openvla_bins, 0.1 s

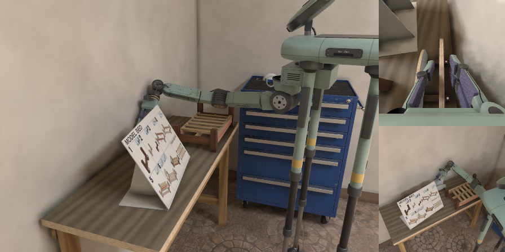R -243 -7 1565, -26 87 -43, -93 -11 34, 33. Base. Camera 660, -2 -93 -36

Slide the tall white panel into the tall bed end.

128 128 128 128 128 128 70 128 128 128
